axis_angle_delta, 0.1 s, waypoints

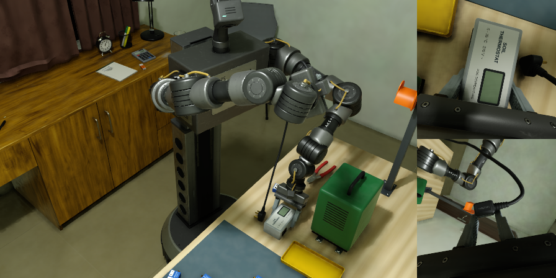R 578 -104 641, -36 88 -30, -61 2 79, 32. L 501 -57 16, 10 -41 -91, -97 -24 0, 72. Base. Camera 1116 -876 1187, -62 47 -63, 61 79 0

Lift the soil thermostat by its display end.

right position: -0.6 -1.0 -3.3; rotation: 0.16 -0.79 0.59 7.6; gripper: 0.0
left position: 0.0 0.1 0.1; rotation: -0.31 -0.88 0.36 0.1; gripper: 6.0
base: 0.0 0.0 0.0
